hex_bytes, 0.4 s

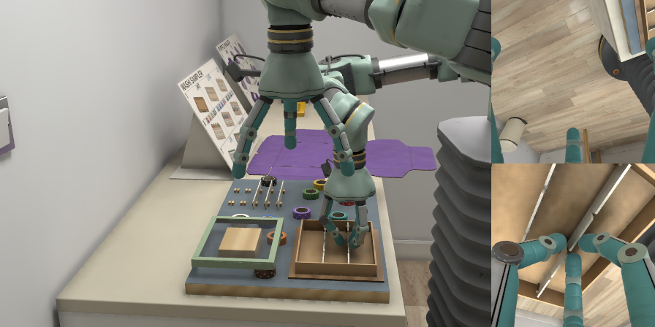R 182 525 1081, 2 100 -1, 99 -2 -15, 15, tips 0 -17 146, 13 8 146, -12 8 146. L 55 269 814, 0 100 0, 4 0 100, 142, tips 0 82 147, 71 -41 147, -71 -41 147. Base. Camera 578, -1 32 95, 100 4 0

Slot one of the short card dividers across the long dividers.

89F788732800800800E2F800800800800800800800800800800800800800800800000800800800800800800800800800800800800
